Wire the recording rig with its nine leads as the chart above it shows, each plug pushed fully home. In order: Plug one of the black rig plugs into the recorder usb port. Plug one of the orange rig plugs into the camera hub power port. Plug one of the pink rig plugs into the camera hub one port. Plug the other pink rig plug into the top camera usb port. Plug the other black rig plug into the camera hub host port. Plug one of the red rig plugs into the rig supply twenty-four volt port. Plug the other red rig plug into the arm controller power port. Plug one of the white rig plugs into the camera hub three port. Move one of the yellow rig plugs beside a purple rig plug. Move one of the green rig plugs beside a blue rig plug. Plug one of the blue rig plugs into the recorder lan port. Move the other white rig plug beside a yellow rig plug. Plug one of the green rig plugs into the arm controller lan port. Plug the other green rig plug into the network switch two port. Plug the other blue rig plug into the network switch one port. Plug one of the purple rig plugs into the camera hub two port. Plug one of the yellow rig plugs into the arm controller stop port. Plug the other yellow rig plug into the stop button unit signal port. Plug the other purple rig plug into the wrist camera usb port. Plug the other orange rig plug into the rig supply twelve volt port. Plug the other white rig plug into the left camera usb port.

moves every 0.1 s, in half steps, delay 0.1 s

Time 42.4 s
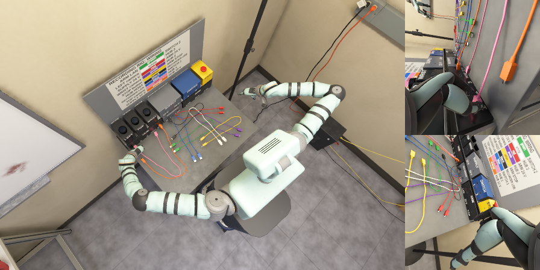C568 R580771426508597525405500530061t513489603i513589604m505537563e667703391 L416811352460582541427499431006t513474605i513449606m506462552e450731272

L496496504t500490497i502510497
Lt499488496i502511496
Lt499487496i502513496
Lt499485495i502515495
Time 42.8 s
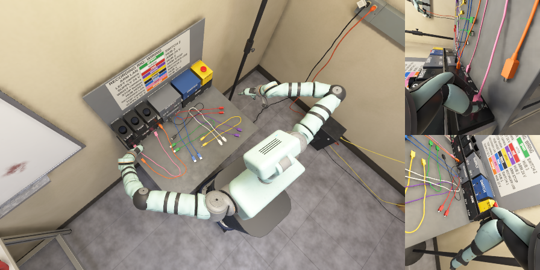C568 R581771426508597525405500530061t513489603i513589604m505537563e667703391 L415811353460582541427498431005t514473604i513449606m506462552e450731273

Lt500480493i503520492m500500501
L494496502t502470485i506530483
L490496502t503464480i506535478
L490496504
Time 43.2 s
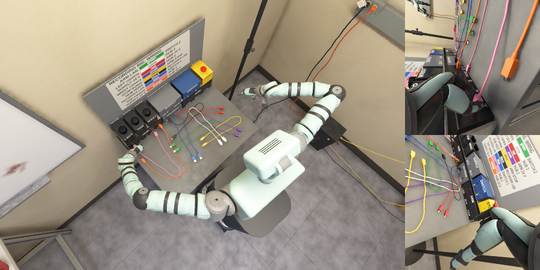C568 R581771426508597525405500530061t513489603i513589604m505537563e667703391 L415811353460582541428498431004t514473604i516450606m506462553e450731273

L486498508i506535478
L484500508m500500499
L482498508
L488500506
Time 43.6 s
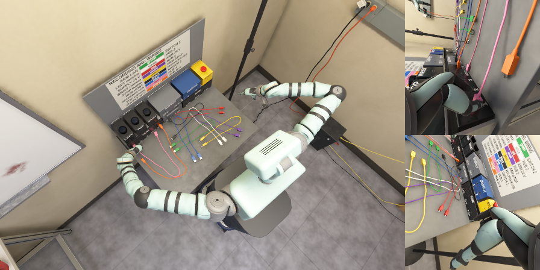C568 R581771426508597525405500530061t513489603i513589604m505537563e666703391 L414811353460582541427499432003t514472604i514449606m506462553e450732275

L492498504
L498498502
L504498498
L504496498
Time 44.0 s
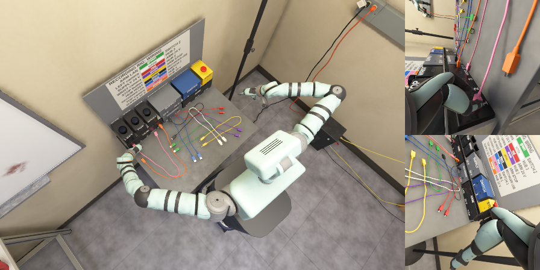C568 R581771426508597525405500530061t513489603i513589604m505537563e666703391 L414811354460582541427498431003t514472604i514449606m506462552e450732275

hold
hold
Lt503473487i505528485
Lt501490497i502510497
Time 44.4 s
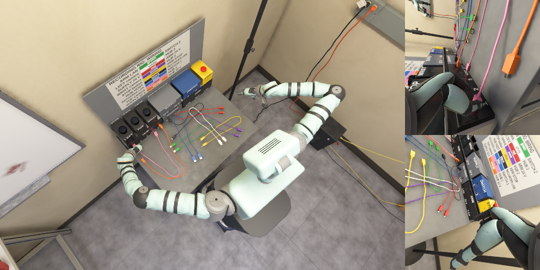C568 R580771426508597525405500530061t513489603i513589604m505537563e667703391 L414811354460582541427498431004t513472604i513449606m506462552e450732274

Lt500501500i500499500
Lt500501500
Lt500501500i499498500
Lt500501500i500498500
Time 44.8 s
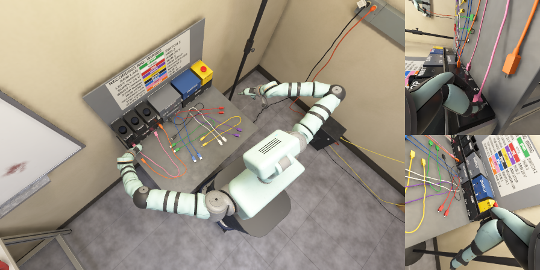C568 R580771426508597525405500530061t513489603i513589604m505537563e667703391 L414811354460582541427498431008t514475605i513447606m506462552e450732274

L502498498t500505500i500495500m500500501
Lt499505500m500501505
Lt499503500m500502506
Li499499500m500501506
L502494498m499500505
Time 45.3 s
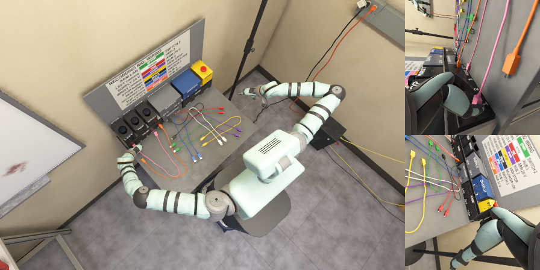C568 R581771426508597525405500530061t513489603i513589604m505537563e667703391 L414811354460582541427498431014t513479605i513443606m506463557e450732274

L506486494t500499500
L512478488
L526472488500502500500i500501499m500500501
L540470492500504500500m500500501
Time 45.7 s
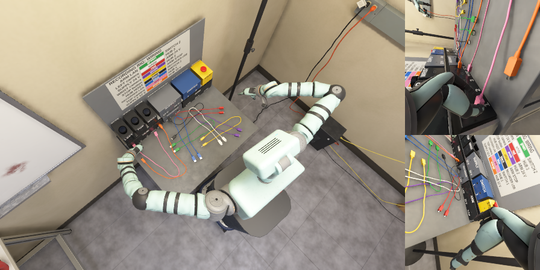C568 R580771426508597525405500530061t513489603i513589604m505537563e667703391 L416808352459582541427498431013t513479605i513442606m505463561e450727270

L558474501500508500500
L574482513500512498500
L578490533500514498500
L573496549500516498500
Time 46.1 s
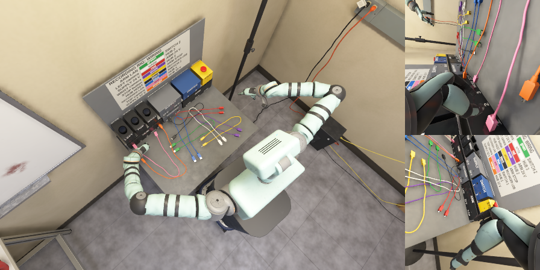C568 R581771426508597525405500530061t513489603i513589604m505537563e667703391 L427804353462582543424498435012t513478605i513443605m505463562e450723268

L559502557502516498500
L543506560502516498500
L525512560500516500500
L513514556500514500500
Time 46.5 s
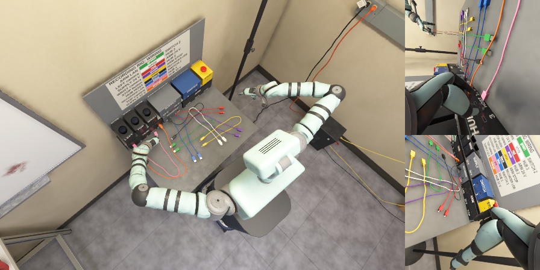C568 R581771426508597525405500530061t513489603i513589604m505537563e667703391 L440805366468582548417500445012t513478605i513443605m505463562e450724277

L507514546502512500500
L504508536502508500500
L502502518500504500500
hold
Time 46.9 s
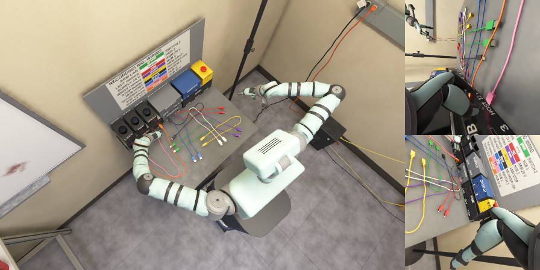C568 R581771426508597525405500530061t513489603i513589604m505537563e667703391 L442808377473582550412500453012t513478605i513443605m505463562e453730290

hold
hold
hold
hold
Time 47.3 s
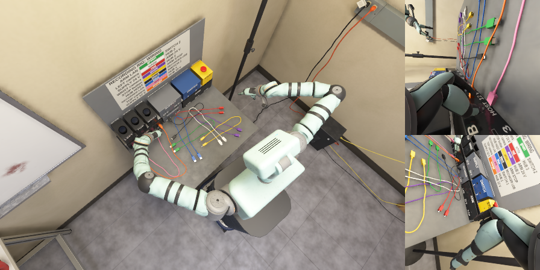C568 R581771426508597525405500530061t513489603i513589604m505537563e667703391 L442808377473582550412500453012t513478605i513443605m505463562e453730290

L500498498
hold
L500498498
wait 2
L502514496
L502530496
L500532496
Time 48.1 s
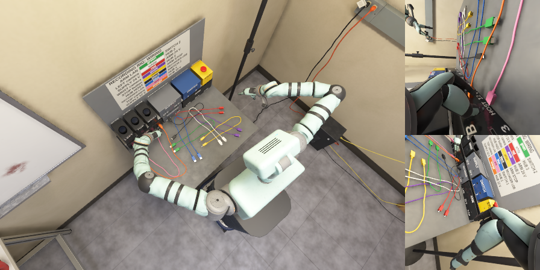C568 R581771426508597525405500530061t513489603i513589604m505537563e667703391 L442810377473582550412500453012t513478605i513443605m505463562e453732290

L500530496
L502524498
L502516498
hold
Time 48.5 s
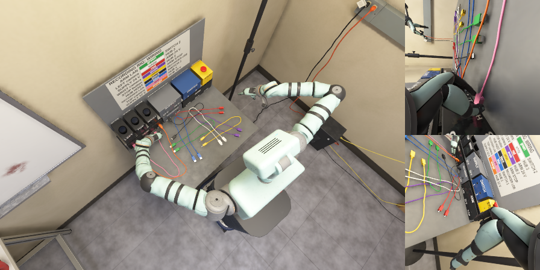C568 R581771426508597525405500530061t513489603i513589604m505537563e667703391 L442817377473582550412500453012t513478605i513443605m505463562e454738291

hold
L500498498
hold
Lt500497500i500501500
Lt500495500i500504500
hold
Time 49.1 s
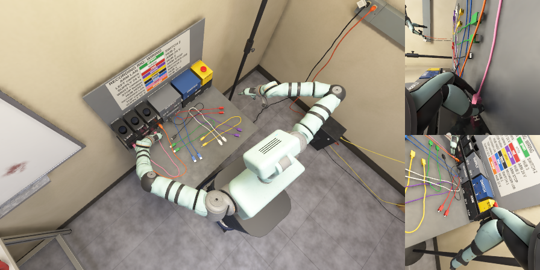C568 R581771426508597525405500530061t513489603i513589604m505537563e667703391 L442818377473582550412500453011t512477605i513443605m505463562e455739291

Lt500495500i500504500
Lt500495500i500504500
Lt500499500i500501500
Lt501494498i501506498
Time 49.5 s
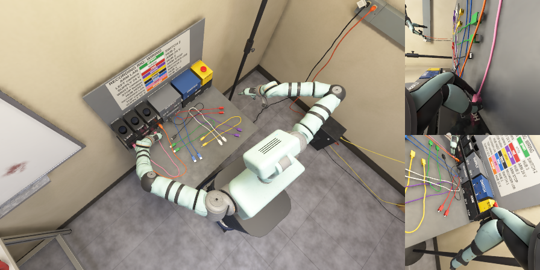C568 R581771426508597525405500530061t513489603i513589604m505537563e667703391 L442818377473582550412500453006t512473605i513446606m505463562e455739291

Lt502488496i502512496m500500497
L502496498t501491497i501509497
L502486498t501494498i501507498
L502472494m500500497
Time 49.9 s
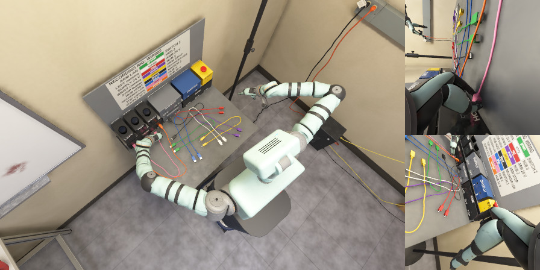C568 R581771426508597525405500530061t513489603i513589604m505537563e667703391 L442818377473582550412500453004t512472604i513447605m505463560e455738291

L508456480500496500500
L512442466500490500500t501493498i501506498m500500497
L509432452500484500500t501492498i501507498
L503422446500480500500t501490497i501509497m500500498
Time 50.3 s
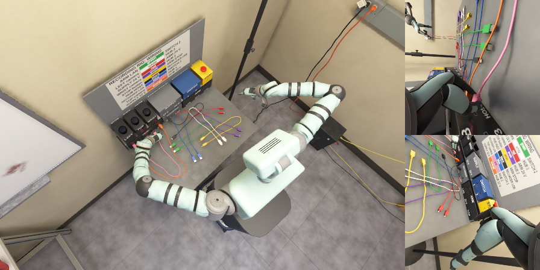C568 R581771426508597525405500530061t513489603i513589604m505537563e667703391 L443808372470582549414499448005t512473604i513447605m505463556e452730285

L489418450500478500500t501489497i501511497m500500498
L478420460500478498500t501487496i502512496m500500498
L474434476500480498500t501486495i502514495m500499498
L474452488498484500500t502484494i503516494
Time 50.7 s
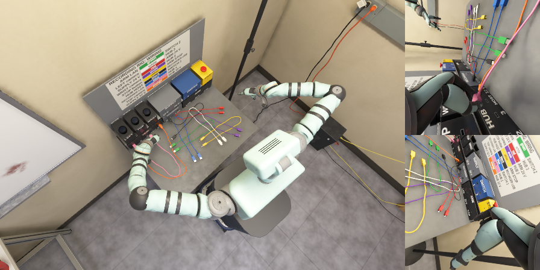C568 R581771426508597525405500530061t513489603i513589604m505537563e667703391 L440791362462582544424500435004t512472604i513447605m505463554e451714272

L480472498t501487496i502513496m500499499
L486488504500496500500t501492498i501508498
L492496504t501494498i501506498
hold
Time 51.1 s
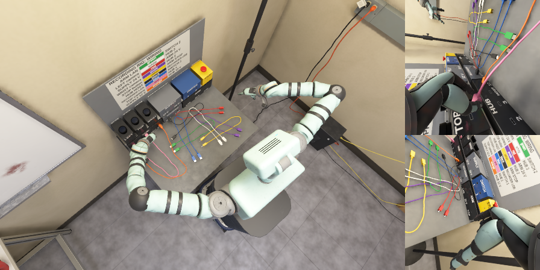C568 R581771426508597525405500530061t513489603i513589604m505537563e667703391 L436787363460582541428499430005t512472604i513447605m505462553e452709272

hold
hold
hold
hold
L494496506500502500500
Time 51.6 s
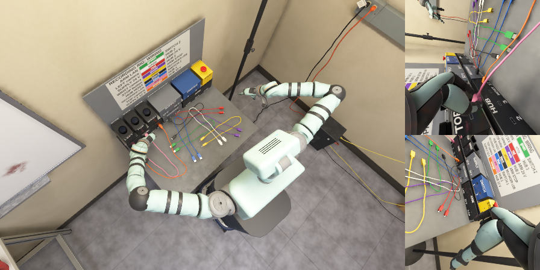C568 R581771426508597525405500530061t513489603i513589604m505537563e667703391 L436787362460582541428499430005t513472604i513447605m505462553e452708272

L488496512
L484494516498502502500
L484494516
L486494514
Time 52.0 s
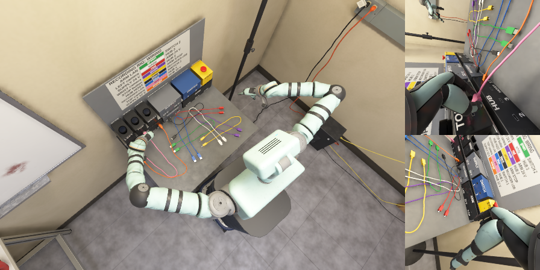C568 R580771426508597525405500530061t513489603i513589604m505537563e667703391 L433787366460582541427498431005t513472604i513447605m505462553e452709275

L488494512
L492494508
L494496506
Lt500492498i501508498
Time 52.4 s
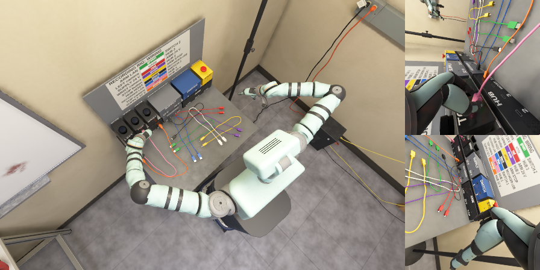C568 R581771426508597525405500530061t513489603i513589604m505537563e667703391 L431786368460582541427498432005t514472604i513447605m505462553e452710278

Lt499490497i501510497
L498498502t499488496i501511496
Lt499486496i502513496
Lt500481493i503518494
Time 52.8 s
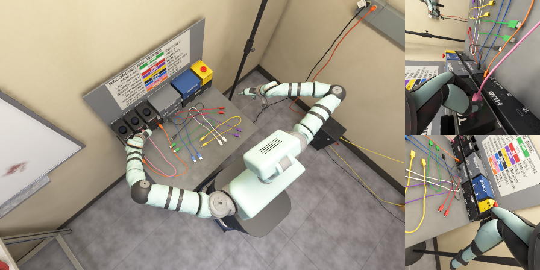C568 R581771426508597525405500530061t513489603i513589604m505537563e666703391 L431786368460582541427498432005t514472604i513448604m505462553e452710278

L494498502t502471485i505528486
L490498504t503467481i506532481
L488498504t502466481i506533480
L484498506t502467482
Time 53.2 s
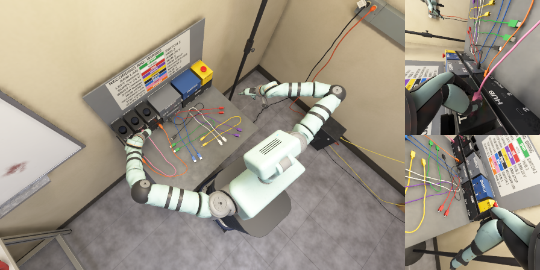C568 R581771426508597525405500530061t513489603i513589604m505537563e666703391 L430786369460582541427498432003t515470604i514448605m505462553e452711279

L482498506
L482500506502500502500
L486502506
L492500504
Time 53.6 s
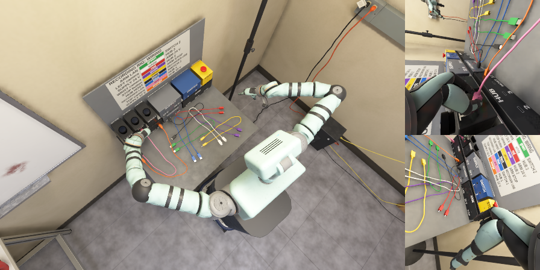C568 R581771426508597525405500530061t513489603i513589604m505537563e666703391 L429786369460582541427498432003t515470604i514448605m505462553e452712280

L498500502t503467481
L502498498
L502498498
L502498498
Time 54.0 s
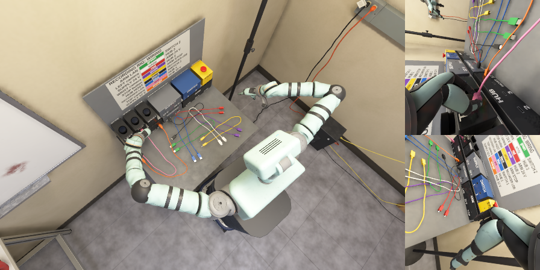C568 R580771426508597525405500530061t513489603i513589604m505537563e666703391 L429786369460582541427498432003t514471604i514448605m505462553e452711279

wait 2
Lt503473487i505526487
Lt501490497i501510497
Lt500501500i500499500
Lt500501500
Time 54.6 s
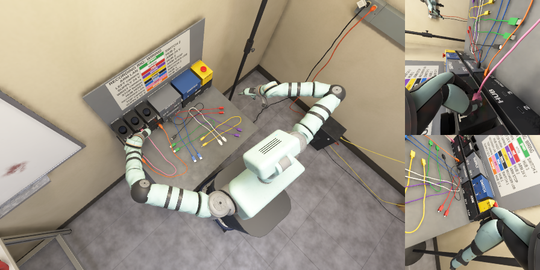C568 R581771426508597525405500530061t513489603i513589604m505537563e667703391 L429786369460582541427498432004t514471604i513448605m505462553e452711279

Lt500501500i500498500
Lt500501500i500498500
Lt500503500i500497500
Lt500503499
Li501500500
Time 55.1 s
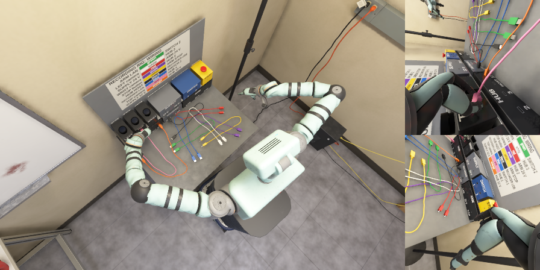C568 R581771426508597525405500530061t513489603i513589604m505537563e667703391 L429786369460582541427498432009t514474604i513444605m505462553e452711279

Lt500503500i500501500m500501504
L502494498i499500500m500500505
L506486494t499502501m500500505
L512478488500498500500m500500503
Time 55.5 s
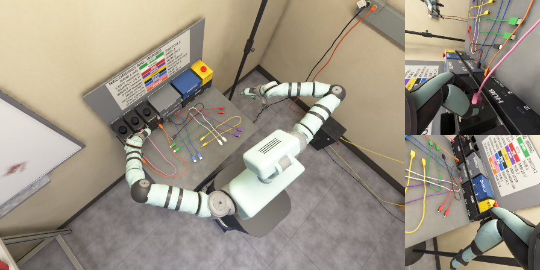C568 R581771426508597525405500530061t513489603i513589604m505537563e667703391 L429786369460582541427498432012t514478604i513444605m505463556e452711279

L526476482500492500500m500500502
L540482480500482500500m500500502
L556500481500464498500m500500502
L568516483500448498500m500500502
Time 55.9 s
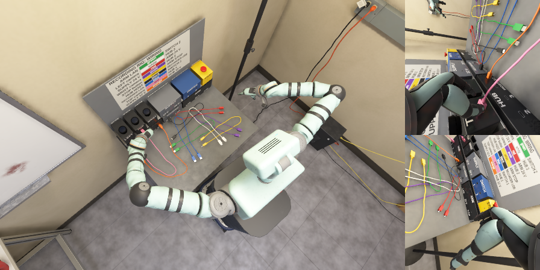C568 R581771426508597525405500530061t513489603i513589604m505537563e667703391 L436782366455582537435498424013t513479605i512443605m505463559e454702275

L568530485500440500500e521466546
L560540489500438500500m500500501e511500552
L548548499500438500500m500500501e503536562
L540548516500436502500e501560572
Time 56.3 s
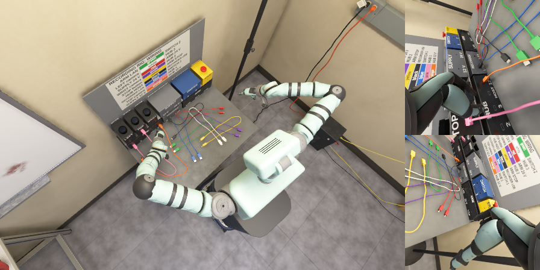C568 R581771426508597525405500530061t513489603i513589604m505537563e667704391 L448789363446582517469500405013t513479605i512443605m505463561e457698283

L544544533500436502500m500500501
L551534547500436500500
L555530549500436500500
L554528543500438502500
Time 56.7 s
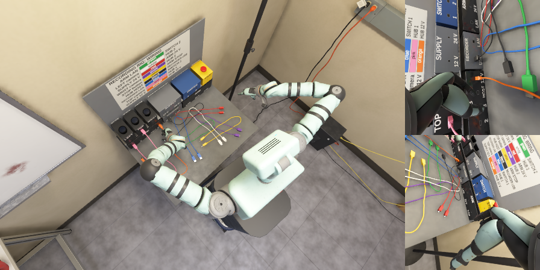C568 R580771426508597525405500530061t513489603i513589604m505537563e667704391 L457799368444582489517499402013t513479605i512443605m505463562e461709302

L550530531502438502500e571540593
L544530521502438502500
L536524516502448500500
L528518512502460500500
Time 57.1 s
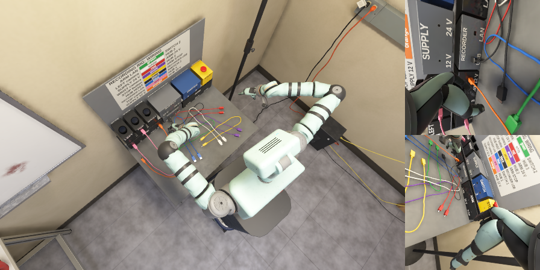C568 R581771426508597525405500530061t513489603i513589604m505537563e667704391 L468806375454582465561500420013t513479605i512443605m505463562e476718323

L514508506502478500500
hold
L500498498500500500500
hold
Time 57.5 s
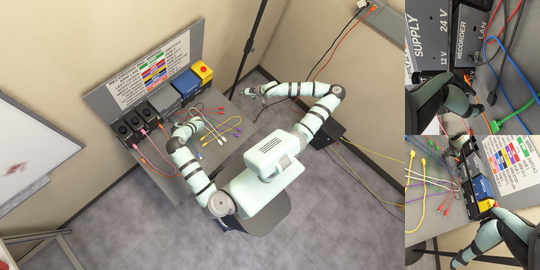C568 R581771426508597525405500530061t513489603i513589604m505537563e667704391 L472808376462582457575500433013t513479605i512443605m505463562e481722328

hold
L500514498
L500530496
L500534496
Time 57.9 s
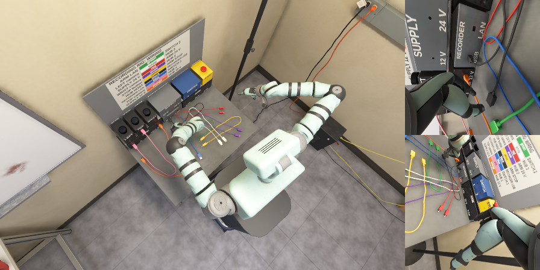C568 R581771426508597525405500530061t513489603i513589604m505537563e667704391 L472810376462582457575500433013t513479605i512443605m505463562e482724328

L498532498
L500524498
L502516496
L500506496
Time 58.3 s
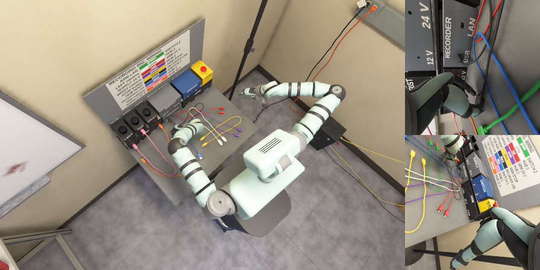C568 R581771426508597525405500530061t513489603i513589604m505537563e667704391 L472818376462582457574500433013t513479605i512443605m505463562e483730329

hold
hold
L500498498t500497500i500502500
Lt500494500i500504500
hold
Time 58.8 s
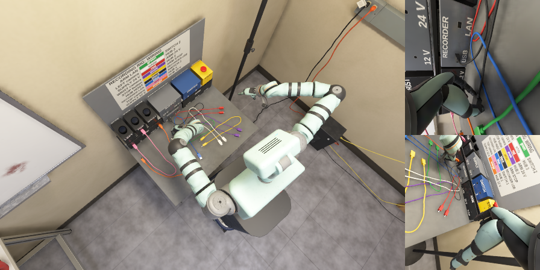C568 R581771426508597525405500530061t513489603i513589604m505537563e667704391 L472818376462582457574500433012t512478605i512444605m505463562e483731329

Lt501494500i501505500
Lt501495500i501505500
Lt501497499i500502499
Lt501491497i501509497m500500499
